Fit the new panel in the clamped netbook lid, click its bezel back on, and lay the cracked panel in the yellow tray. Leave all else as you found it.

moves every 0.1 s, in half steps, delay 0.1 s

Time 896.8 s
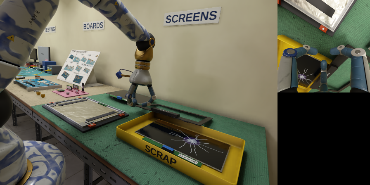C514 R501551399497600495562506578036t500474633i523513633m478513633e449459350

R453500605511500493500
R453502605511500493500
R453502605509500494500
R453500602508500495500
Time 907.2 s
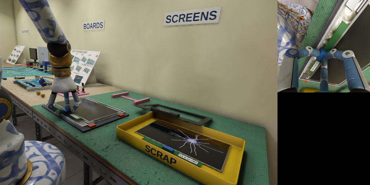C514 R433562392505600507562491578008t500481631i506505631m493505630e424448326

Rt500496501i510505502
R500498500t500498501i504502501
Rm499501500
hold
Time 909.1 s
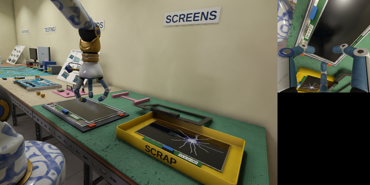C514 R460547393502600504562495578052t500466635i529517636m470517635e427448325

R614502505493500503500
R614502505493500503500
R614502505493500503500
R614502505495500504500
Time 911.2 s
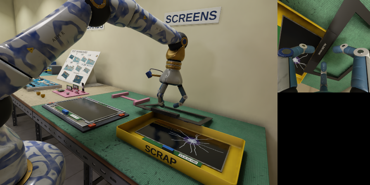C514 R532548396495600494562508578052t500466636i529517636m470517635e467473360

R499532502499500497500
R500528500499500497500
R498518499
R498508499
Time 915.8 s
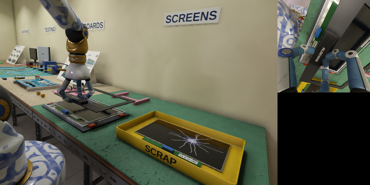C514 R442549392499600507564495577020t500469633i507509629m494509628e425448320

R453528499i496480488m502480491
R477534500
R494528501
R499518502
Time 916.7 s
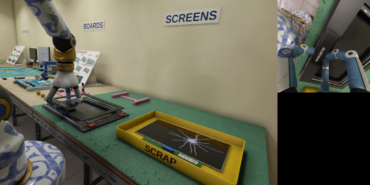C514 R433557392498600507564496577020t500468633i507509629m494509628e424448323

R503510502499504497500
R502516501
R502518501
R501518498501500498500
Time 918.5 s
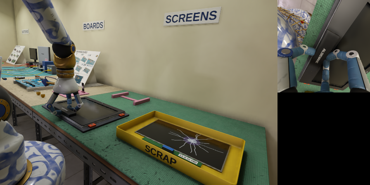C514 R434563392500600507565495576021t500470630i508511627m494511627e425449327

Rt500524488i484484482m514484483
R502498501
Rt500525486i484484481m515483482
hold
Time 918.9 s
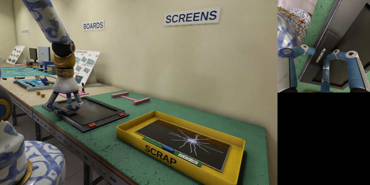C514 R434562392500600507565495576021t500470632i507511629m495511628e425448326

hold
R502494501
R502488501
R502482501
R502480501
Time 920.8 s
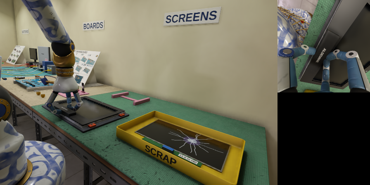C514 R434562391500600507565495576021t500471632i507511629m495511628e424448326

R500518500
R500526500
R500532500
R500532500t500523489i484483483m514483484
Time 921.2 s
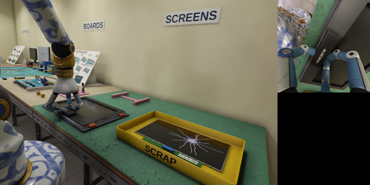C514 R434563391500600507565495576021t500471629i508512627m494512627e425448327

hold
hold
R500518500
R500506500
R500500500
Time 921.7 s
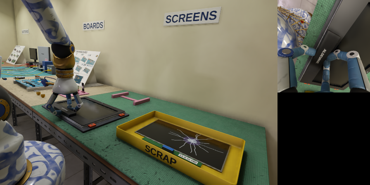C514 R434563391501600506565495576022t500471629i508512627m494512626e425448327

R500496500502500501500
R500496500
Rt500523488i484483481m514483482
Rt500524486
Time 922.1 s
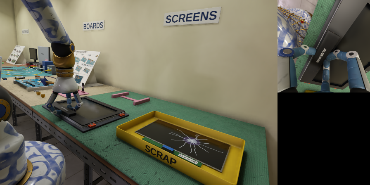C514 R434562391500600507565495576021t500471631i507512629m495512628e424448326

hold
hold
R500494500
R500488500
R500484500
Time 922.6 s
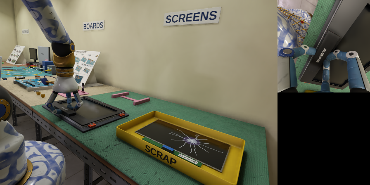C514 R434561391500600507565495576021t500471632i507512629m495512628e424448326

R500482500
R500482500
R500486500
hold
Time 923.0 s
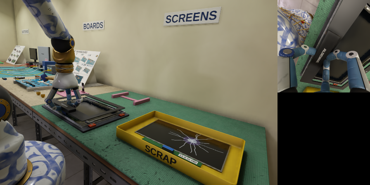C514 R433558391500600507565495576021t500471632i507512629m495512628e424448323

hold
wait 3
R501506498
R501514498
R500518500
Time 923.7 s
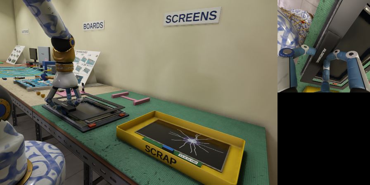C514 R434558391500600507565495576021t500471632i507512629m495512628e424448323

R500518500
R500516500
R500516500
R500516500
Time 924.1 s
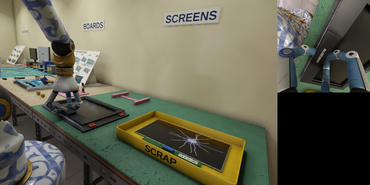C514 R434562391500600507565495576021t500471632i507512629m495512628e424448326

R500518500
R500526500
R500534500
R500534500
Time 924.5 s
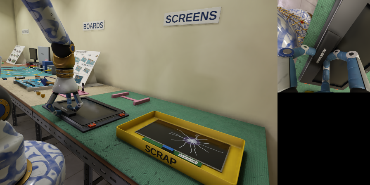C514 R434563391500600507565495576021t500472630i507512628m494512627e425448327

Rt500523490i484483484m514482484
hold
hold
R500518500
R500506500
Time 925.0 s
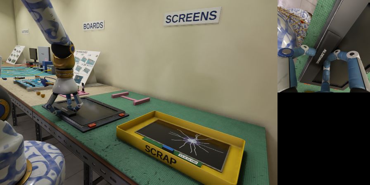C514 R433563391500600507565495576022t500472629i508512627m494513626e425448327

R500500500
R500496500
R500496500t500523488i484483481m515482482
hold
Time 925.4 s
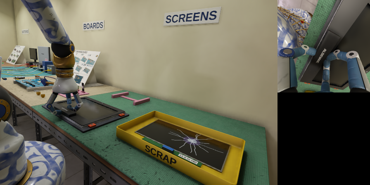C514 R433563391500600507565495576021t500472631i507512629m495512628e424449326

hold
hold
R501494498
R500490500
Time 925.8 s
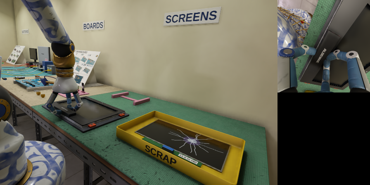C514 R433562391500600507565495576021t500472632i507512629m495512628e424448326

R500484500
R500482500
R500482500
R500488500
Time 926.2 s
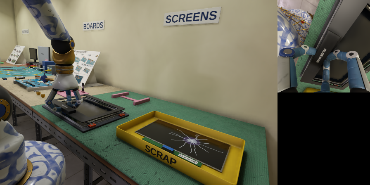C514 R433559391500600507565495576021t500472632i507512629m495512628e424448324

R502494501
hold
hold
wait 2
R498506499t500524485i484483481
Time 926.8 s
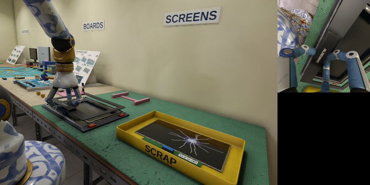C514 R434558391500600507565495576021t500472632i507512629m495512628e424448323

R497512501
R497516501500498500500
R500516500
R501514498
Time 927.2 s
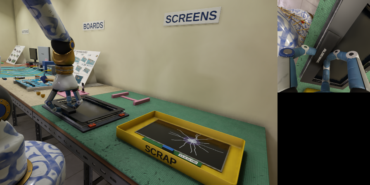C514 R433560391500600507565495576021t500472631i507512629m495512628e424448324

R500510500
R500508500
R500506500t500518490i487486487m513488487
Rt500507497i495495496m505495496
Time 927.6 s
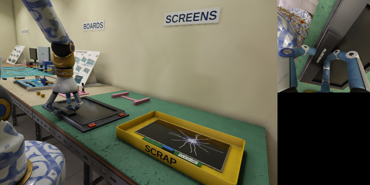C514 R433562391500600507565495576021t500472632i507512629m495513628e424448326

Rt500500501i500500501m500500501
Rt500499501i501500500m499500500
Rt500499503i502501500m498501500
Rt500499503i502501500m497501500
Rt500494508i507503501m492503501
Rt500491509i517506502m482507503
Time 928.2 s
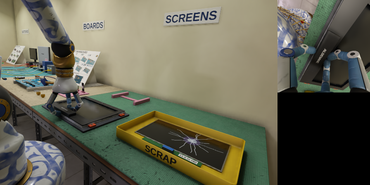C514 R433562391500600507564495576026t500469635i509514629m493514628e424448326

Ri521508505m477509506
Rt500492504i517503504m478507505
Rt500491502i507499502m481504504
Rt500492501i503498502m484502504
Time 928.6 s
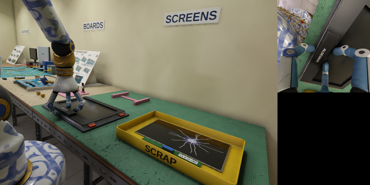C514 R433562392500600507564495576052t500464641i528519633m474520631e424448326

Rt500499499i502497502m485500505
Rm486499505
Rt500503498i503497502m488498506
Rt500504496i503498502
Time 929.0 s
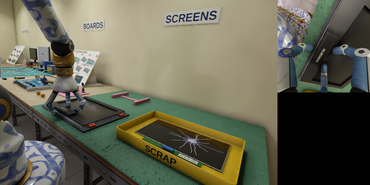C514 R433562392501600507564494576057t500460641i528517633m469519631e424448326

Rt500505495m489498506
Rt500505495i503499502m490498506
R500508496t500503496m490498507
R500508496498502503500t500502498m491498507
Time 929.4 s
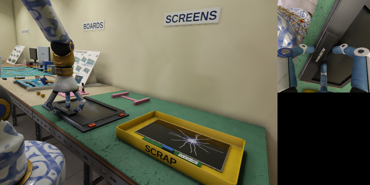C514 R433561392501600507564494577052t500466635i529515634m469518632e424448326

hold
Ri501501501
R498508496m491498506
R498502496i500502500
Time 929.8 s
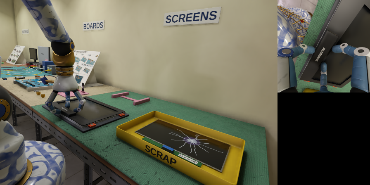C514 R434561392501600507564494576052t500467634i530515635m470517634e424448326

R498494496i497500498m499497502
R499484497496500502500i495499497m504497498
R499476497493498503500t500499500i495498498m505499497
R497478498492496502500i496498499m505500497
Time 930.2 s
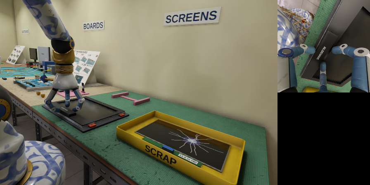C514 R433558391500600505564496577049t500467634i527515633m471515635e424448324

R493488496492496502500i495498500m504499499
Ri495498500m504498499
R497500498i496498500m505497499
Ri496497500m505497500
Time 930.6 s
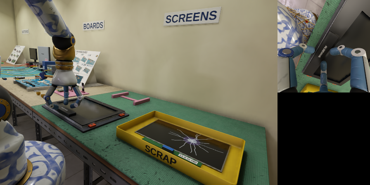C514 R432556391499600500562500578042t500466634i522513633m476514633e424448325

R500500500i496497500m504498500
Ri496497500m504498500
Ri495497500m504498500
Ri495498500m504498500
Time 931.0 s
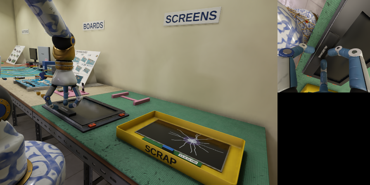C514 R432556390499600500562500578035t500466634i517510633m481511633e424448325

Ri495498500m504498500
Ri495497500m504497500
Ri496497500m504497500
Ri495497500m504497500
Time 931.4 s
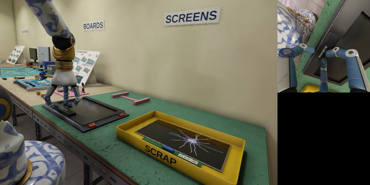C514 R432556390499600500562500578027t500466634i511507633m485508633e424448325

Ri495497500m505498500
Ri495497500m505498500
Ri495497500m505498500
Rm505497500
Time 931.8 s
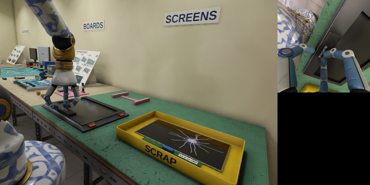C514 R432556390499600500562500578018t500466634i506503633m491506633e424448325

Ri498499499m505497499
Rt500506498i493496494m507496495
Rt500516493i482491483m517491484
Rt500504499i498501499m504499499
hold
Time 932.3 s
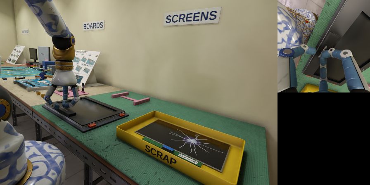C514 R432556390499600500562500578010t500473632i505498632m493501632e424448325

Rt500499503i500506502m502502502
Rt500498501i499503500m502500499
Rt500498500
hold
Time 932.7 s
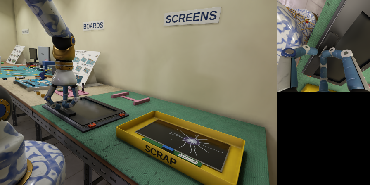C514 R432556390499600500562500578010t500474633i506501634m494503634e424448325

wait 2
Rt500498501i498501498m502499498
Rt500506498i486494488m513492488
Rt500516492i478489477m522487476
Rt500520488i474488470m525486469
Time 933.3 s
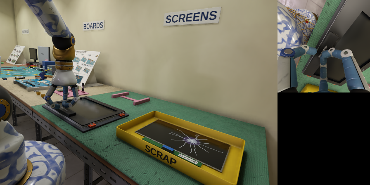C514 R432556390499600500562500578009t500474632i505497631m495500631e424448325

Rt500517489i475492473m525490472
Rt500503504i501509504m499507503
Rm498507503
Rt500503503i502508503
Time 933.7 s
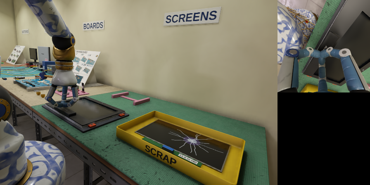C514 R432556390499600500562500578003t500484630i506496631m494499631e424448325

Rt500505501
R500502500t500505501
R500510500t500505500
R500516500t500505500i499500500
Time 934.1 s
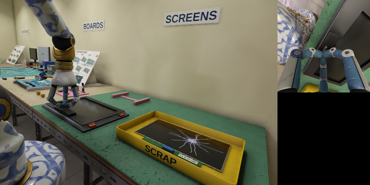C514 R432557390499600500562500578002t500489633i507502633m493503633e424448325

R500516500t500505500m501500500
R500516500t500505500m501499500
R500522500t500507495i492495493m508495493
R502528501t500514488i481489481m518489481
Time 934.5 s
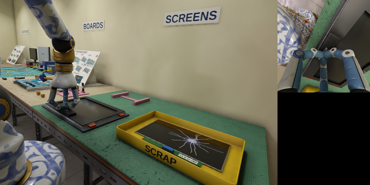C514 R432559390499600501562500578000t500492633i507503633m493504633e424448326

R502532501t500520482i474485470m525485471
R500530500t500519485i475486474m524486474
Rm524486475
hold
Rt500501503i498500503m501499503
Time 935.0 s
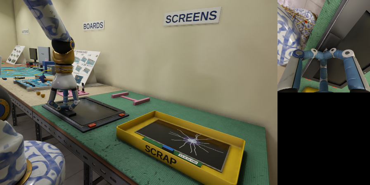C514 R432560391500600501562499578000t500493629i506502629m494503629e424448327

Rm502499503
R503524499
R503516499
R501506498
R501498498t500502502i497500502
R501490498t500501500i498500500m501500500
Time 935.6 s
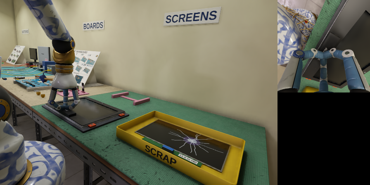C514 R432559391499600501562500578000t500493631i506502631m494503631e424448326

R501484498t500510493i486493489m513492489
R500484500t500518484i477487475m523487476
Rt500522480i473485469m526485470
Rt500521481
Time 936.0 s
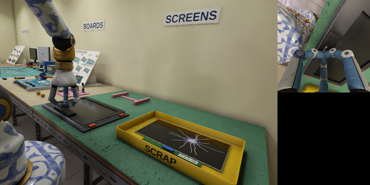C514 R432556390499600500562500578000t500494632i506503632m495503632e424448325

hold
hold
R500490500t500516485i477487475m522487475
R500474500t500500495i494497490m506496490
R498450496t500480501i515510500m484509500
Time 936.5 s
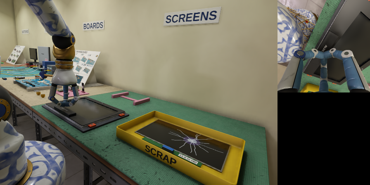C514 R432555391499600500562500578000t500494632i505503632m495503632e424448324

R495430492t500474504i524516503m476515503
R490420486t500477504
R486424484m487508503e498502450
R488444485i505503501
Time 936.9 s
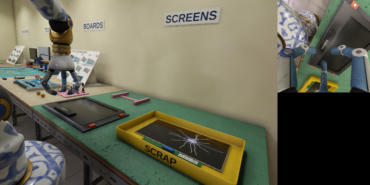C514 R431541389499600501562500578046t500468634i526516634m474516634e422448315

R492464490t500499500i501500500
R495484497
R498494499t500501500m500499500
R500500500i500499500
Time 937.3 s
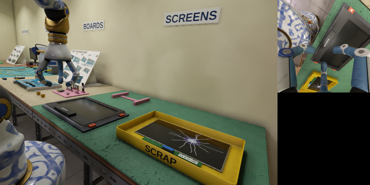C514 R429534387499600501562500578051t500466634i529517634m471517634e422448310

hold
hold
hold
hold
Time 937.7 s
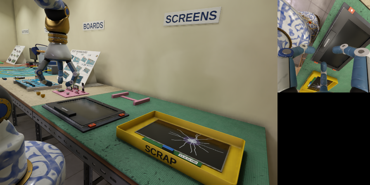C514 R429534387499600500562500578050t500467634i529517634m471516634e422448310

hold
hold
hold
hold
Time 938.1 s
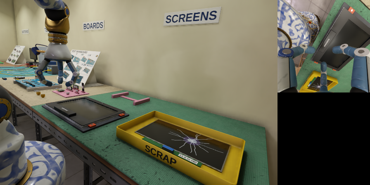C514 R429534387499600500562500578050t500467634i529517634m471516634e422448310

done
